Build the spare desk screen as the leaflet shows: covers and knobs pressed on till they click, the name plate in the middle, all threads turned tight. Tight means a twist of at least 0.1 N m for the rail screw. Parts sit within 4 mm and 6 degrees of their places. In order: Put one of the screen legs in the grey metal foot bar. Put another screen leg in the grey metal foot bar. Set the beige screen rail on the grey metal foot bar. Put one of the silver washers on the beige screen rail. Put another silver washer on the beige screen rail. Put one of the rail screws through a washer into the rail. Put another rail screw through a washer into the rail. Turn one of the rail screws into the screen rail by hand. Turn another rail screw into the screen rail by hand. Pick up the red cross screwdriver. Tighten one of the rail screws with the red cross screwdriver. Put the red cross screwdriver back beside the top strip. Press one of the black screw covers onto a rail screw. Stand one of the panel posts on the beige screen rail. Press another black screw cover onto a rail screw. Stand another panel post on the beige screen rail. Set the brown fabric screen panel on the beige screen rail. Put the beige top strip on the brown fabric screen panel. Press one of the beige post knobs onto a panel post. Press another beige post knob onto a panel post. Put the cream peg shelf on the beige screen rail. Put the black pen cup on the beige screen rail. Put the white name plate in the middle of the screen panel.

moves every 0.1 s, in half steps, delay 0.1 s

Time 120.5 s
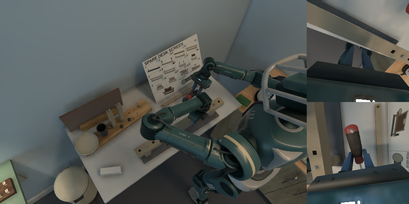C559 R564775430473590467435508576029e649743431 L559767379500600500556500583024e500692337

R459414464474508517500 L500500500500390500500
R469436473479506512500 L500500500500388500500
R479460483486502507500 L500500500500390500500
R490480491 L500500500502388500500e500508498
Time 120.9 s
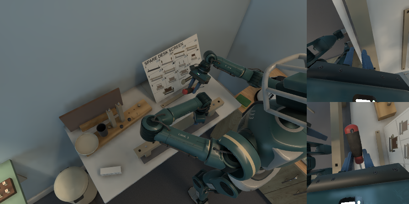C559 R556758423462580454438514577029e644741431 L559767379500600500477500597024e500695336

L500500500500396500532
L497496503499428496500
L492492508498464489500
L486486515497472479500
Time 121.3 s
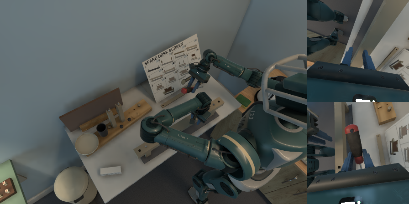C559 R555757423461579453437515576029e644741431 L558767379502600500424501565039e499696334

R500500500 L481478520494466470500
L475474527495460466500
L473472531496458464500
L473470531494456462500e491504457
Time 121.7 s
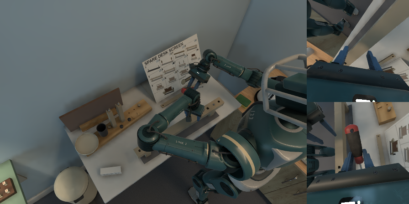C559 R555757423461579453437515576029e644741431 L554762384524597500412522542056e496698323

L474470531494456462500
L474470533494454462500
L472468535494454462500
L470468534494456464500
